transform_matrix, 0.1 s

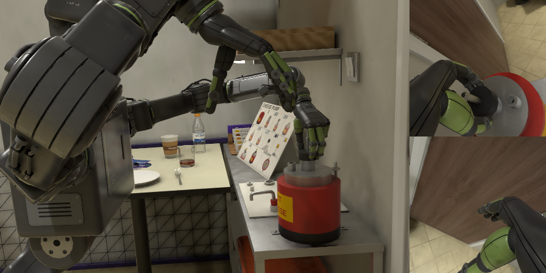R 380 -210 424, 0 0 -100, 100 0 0, 96, tips 15 -12 123, 21 106 124, 4 106 125, -13 107 122, -28 104 102. L 553 256 227, 0 -1 -100, -38 93 -1, 45, tips 15 -16 124, 24 -76 125, 6 -76 125, -10 -42 56, -22 -42 51. Base. Camera 356 -836 501, -7 98 -19, 100 6 -6
right matrix: 0.001 1.000 -0.003 0.380 1.000 -0.001 0.000 -0.210 0.000 -0.003 -1.000 0.424; gripper: 0.096; thumb: 0.015 -0.012 0.123; index: 0.021 0.106 0.124; middle: 0.004 0.106 0.125; ring: -0.013 0.107 0.122; little: -0.028 0.104 0.102
left matrix: -0.926 -0.379 -0.003 0.553 -0.379 0.926 -0.009 0.256 0.006 -0.008 -1.000 0.227; gripper: 0.045; thumb: 0.015 -0.016 0.124; index: 0.024 -0.076 0.125; middle: 0.006 -0.076 0.125; ring: -0.010 -0.042 0.056; little: -0.022 -0.042 0.051
base: 0.000 0.000 0.000

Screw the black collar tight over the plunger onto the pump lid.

right matrix: 0.000 1.000 -0.002 0.379 1.000 0.000 0.000 -0.210 0.000 -0.002 -1.000 0.424
left matrix: -0.927 -0.374 -0.004 0.553 -0.374 0.927 -0.010 0.256 0.007 -0.008 -1.000 0.227; gripper: 0.052; thumb: 0.015 -0.012 0.124; index: 0.024 -0.080 0.125; middle: 0.006 -0.080 0.125; ring: -0.010 -0.041 0.057; little: -0.021 -0.042 0.051
